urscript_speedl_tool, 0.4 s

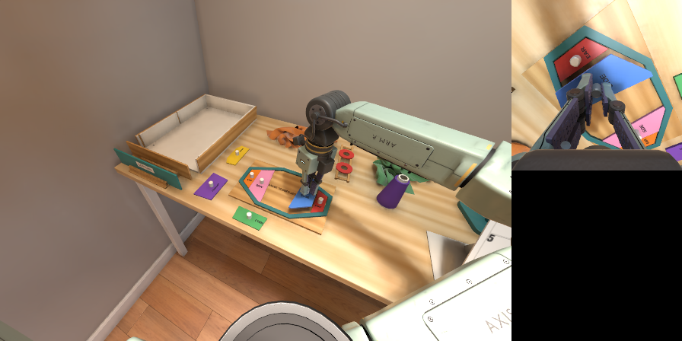R 152 448 391, 0 100 -1, -88 0 -48, 11. Base. Camera 510, 0 69 72, 100 0 0

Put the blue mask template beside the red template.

speedl(in_tool([0.000, 0.002, 0.047, 0.00, 0.00, 0.04]), a=5)
rq_move(255)
set_base([0.000, 0.000, 0.000])
